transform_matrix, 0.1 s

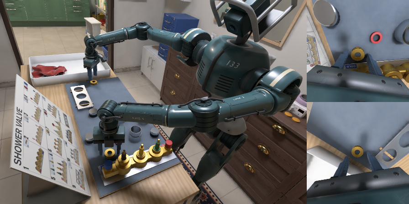R 451 -578 66, 1 1 -100, 69 72 1, 54. L 563 -36 36, -1 0 -100, -92 40 1, 56. Base. Camera 738 408 649, -50 -63 -59, -83 54 13
right matrix: -0.723 0.690 0.005 0.451 0.690 0.723 0.007 -0.578 0.001 0.008 -1.000 0.066; gripper: 0.054
left matrix: -0.403 -0.915 -0.005 0.563 -0.915 0.403 0.001 -0.036 0.001 0.005 -1.000 0.036; gripper: 0.056
base: 0.000 0.000 0.000

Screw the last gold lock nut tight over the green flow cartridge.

right matrix: -0.723 0.691 0.005 0.451 0.691 0.723 0.007 -0.578 0.001 0.009 -1.000 0.066
left matrix: -0.403 -0.915 -0.003 0.563 -0.915 0.403 0.002 -0.036 0.000 0.004 -1.000 0.028; gripper: 0.030
